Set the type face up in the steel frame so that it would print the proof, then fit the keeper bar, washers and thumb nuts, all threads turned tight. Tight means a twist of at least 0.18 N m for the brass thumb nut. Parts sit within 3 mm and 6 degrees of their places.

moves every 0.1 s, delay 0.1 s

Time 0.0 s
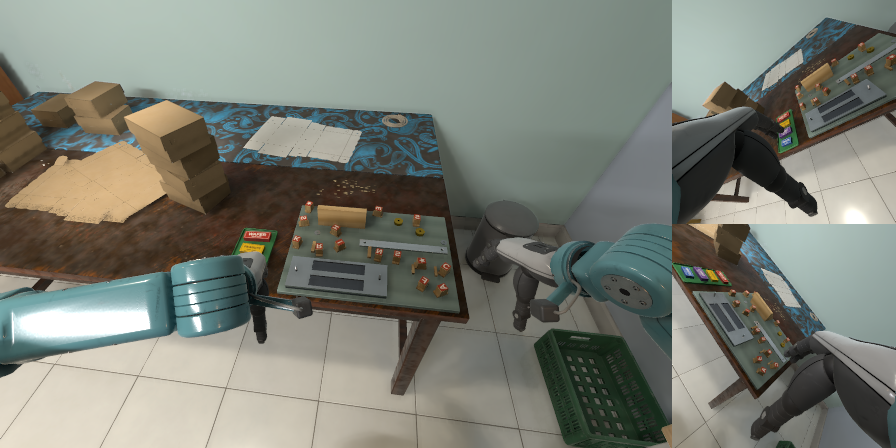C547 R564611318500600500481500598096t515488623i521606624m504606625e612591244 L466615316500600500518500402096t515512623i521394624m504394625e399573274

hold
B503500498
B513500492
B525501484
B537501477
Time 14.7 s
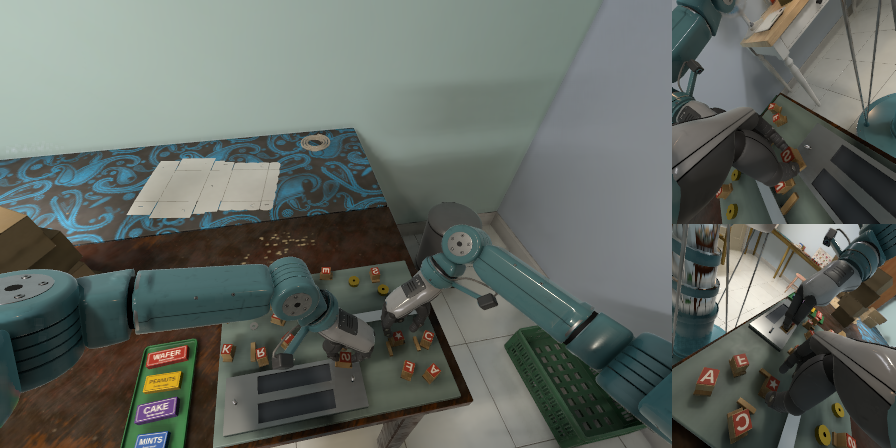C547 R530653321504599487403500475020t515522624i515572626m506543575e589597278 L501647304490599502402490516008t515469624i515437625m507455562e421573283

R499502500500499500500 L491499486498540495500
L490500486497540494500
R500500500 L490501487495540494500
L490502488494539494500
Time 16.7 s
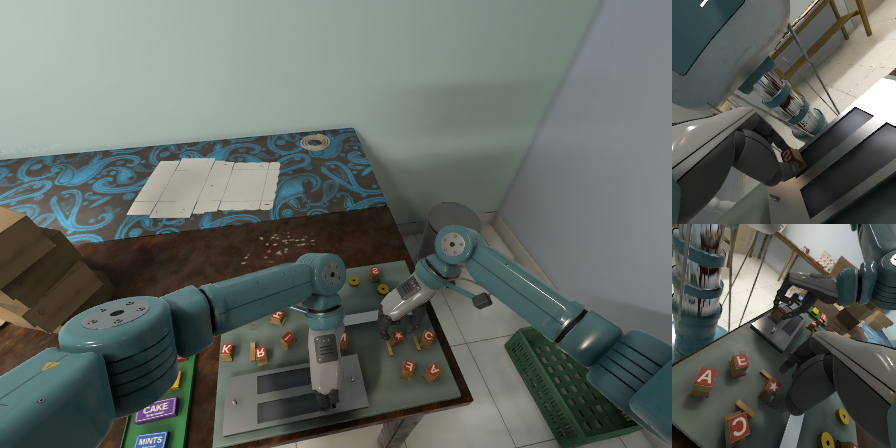C547 R529653321504599487404500474020t515522624i515572626m506543575e588597278 L494654292503599486482514597008t515469624i515437625m507455562e445582280

L501505501
L500503503
L499501504
L500500503504500501500
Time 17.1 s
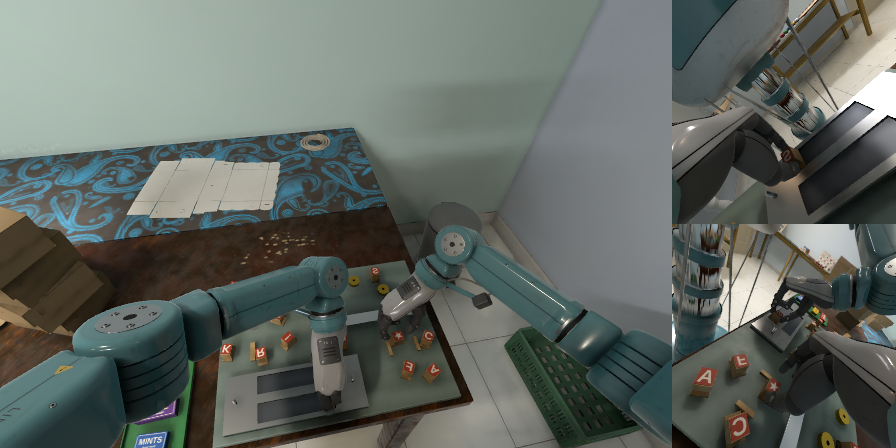C547 R529653321504599487404500474020t515522624i515572626m506543575e588597279 L494655293503599486482514597008t515469624i515437625m507455562e447582280

L500501500507500502500
L501502497509500502500
L502502497509500502500
L503501498506499501500e491504497
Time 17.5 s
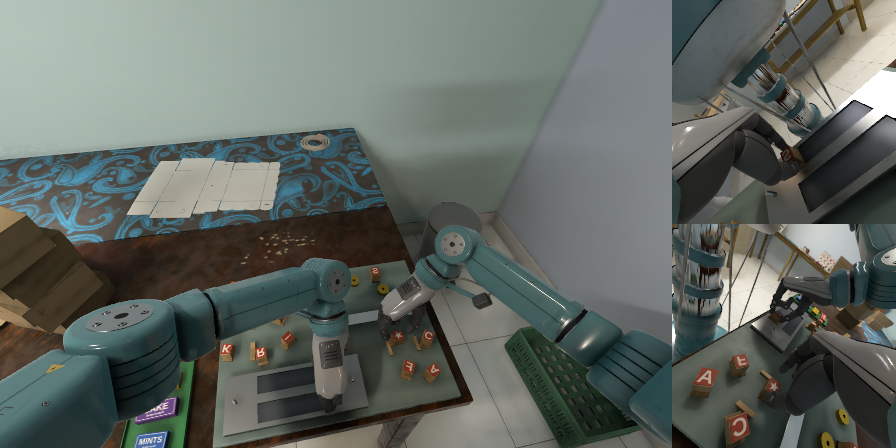C547 R529653321504599487404500474020t515522624i515572626m506543575e588597279 L495656292500600496482504598007t515468624i515436625m507455562e442582280

L502500498
L501501499
hold
L500501499
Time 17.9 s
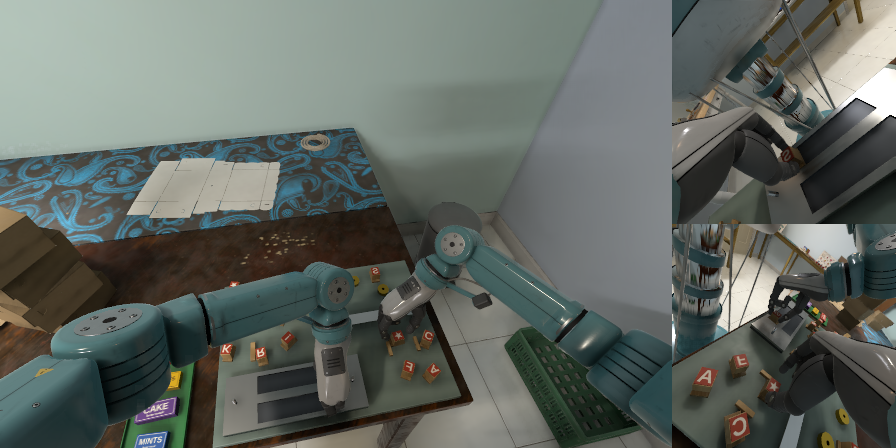C547 R529653321504599487404500474020t515522624i515572626m506543575e588597278 L495656292500600499481500598008t515468624i515436625m507455562e441583280

hold
hold
R500507501t500502501i500497500 L500501500t500494499i501508498
R500514501t500508501i500491500 Lt500498499i500503499
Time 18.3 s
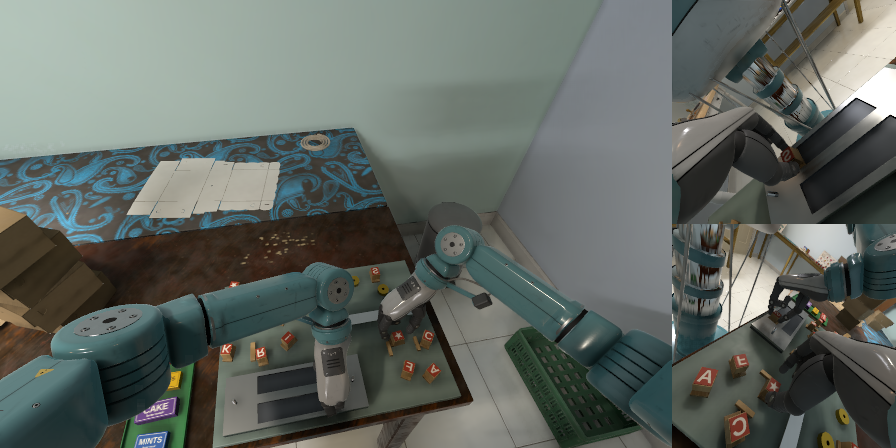C547 R529653321504599487404500474020t515522624i515572626m506543575e588597279 L495656292500600499481501598008t515469624i515437625m507455562e441583280

R500513501t500504500i500495500 Lt500501500i500499500
R500508500t500506499i500494499m500500498 Lt500501500i500498500
Rt500503500i500497500m500500499 Lt500501500i500498500
Rt500504500i500495500 L500499500t500502500i500498500
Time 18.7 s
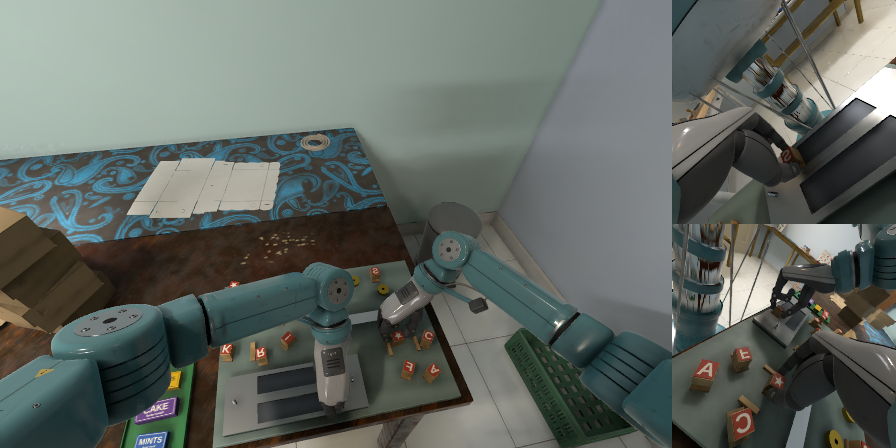C547 R529658321504599487404500474010t515528624i516564625m506543573e586598278 L495656292500600499481501598011t515471624i515435625m507455562e441583279

R500500500t500501500i500499500m500500501 L500494500t500506500i500495500m500501502
R500500500t500505498i500496498m500500499 L499488501t500506500i500495500m500501506
R500495500t501509497i501492497m500500497 L493483504501500499500
R498489499500503500500 L485481508501499498500i500498500m500500506
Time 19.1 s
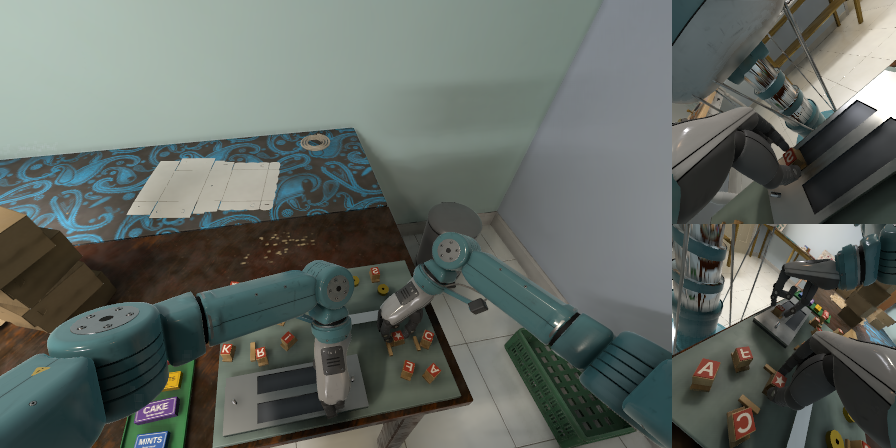C547 R529658321504599487404500474009t515529624i515563625m506543573e587598278 L495653292500600500481501598018t515476624i515430625m507456566e438582281

R492483496500510501500t500509498i501491498m500500497 L472485515500497497500m500500506
R485481493500519502500m500500497 L461490521500496496500m500500505
R479485490500527502500m500500497 L456495525501496495500m500500502
R474490487500533503500t501509498m500500497 L455500525501496495500m500500502
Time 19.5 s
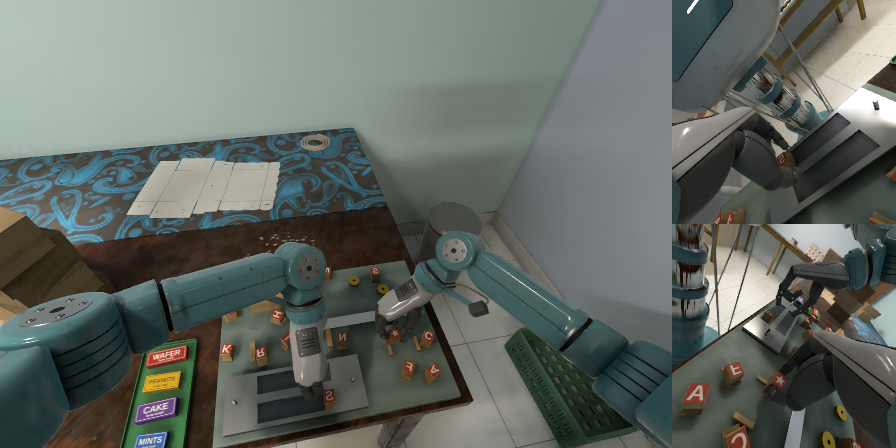C547 R525651319500599487400499493008t515530624i515562625m506544569e591599272 L482647299505600501477500597019t514477624i515429625m507456573e424579281

R472495486500536504500 L454506524501496495500
R472497485501537504500m500500497 L456509523502496496500
R471499485501538503500e483522454 L466511517501497497500
R470499485501538503500e469525448 L479511511501498498500
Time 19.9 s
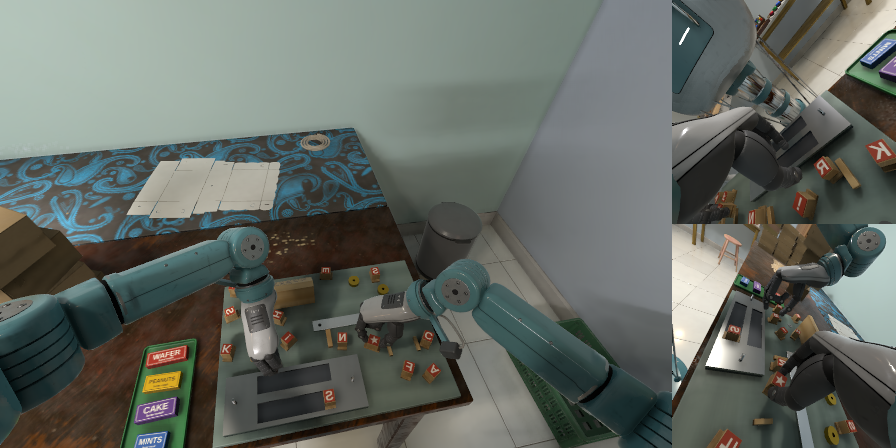C547 R513649313489599490410494543008t515530624i515562625m506544566e589606256 L463650309512599503471500596019t514477624i515429625m507457574e417579279

R471500485502538503500m500501498e455525442 L491509505
R471501485503538502500e446519439 L497506502
R472504485503537501500e446511446
R473505485503534500500e452503458
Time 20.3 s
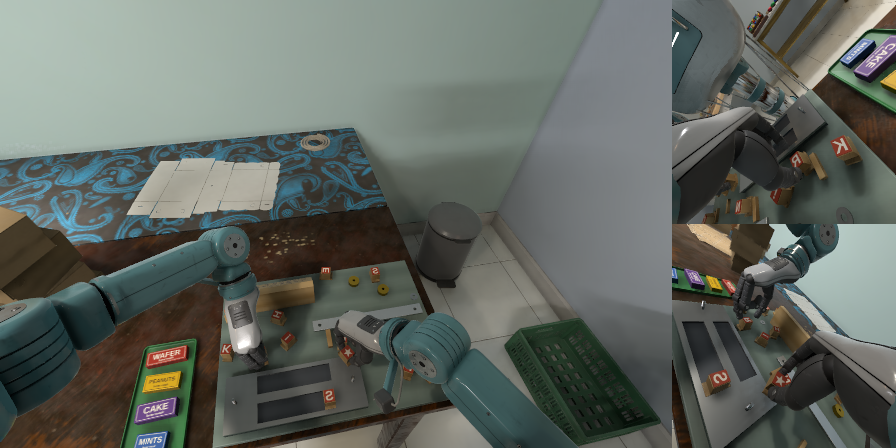C547 R500649307482598501447489584008t515530624i515562625m506545564e569614232 L460653311513599504470500595019t514477624i515429625m507457574e417579278

R477507488502528500500e463500472
R483509492502520500500e474498483
R491508496501511500500e488499494
R497506498e499500501
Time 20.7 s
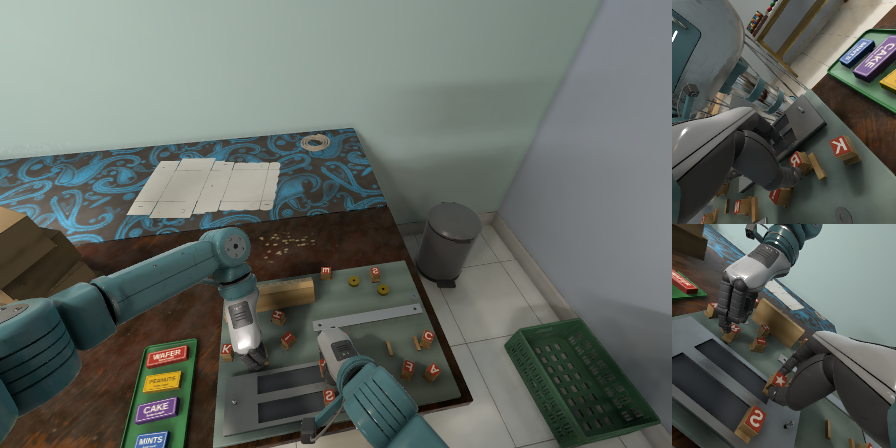C547 R492652303484598510480486597008t515530624i515562625m506545564e558614224 L460653311513599504470500596019t514477624i515429625m507457574e417579278

Re502501503
R500501500500500500500
hold
hold
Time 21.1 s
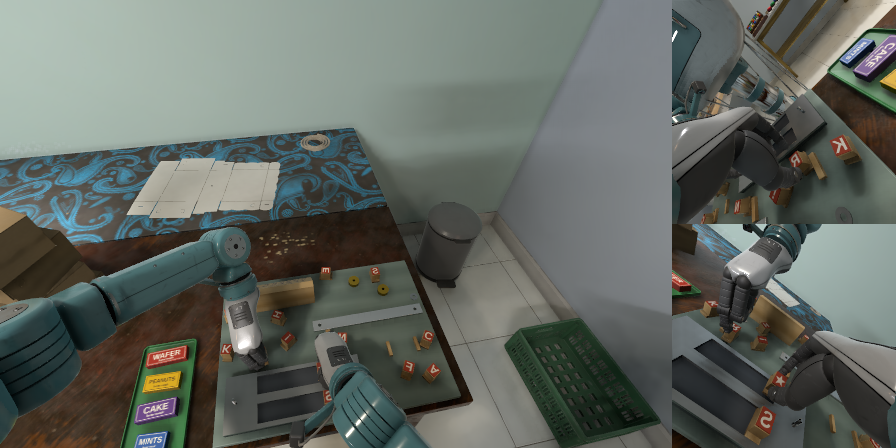C547 R491653303484598511482486597008t515530624i515562625m506545564e558614225 L460653311513599504470500596019t514477624i515429625m507457574e417579278

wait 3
R501503501e504501504
R502506501e508501507
R502506501e509501508
R501504500e508501507
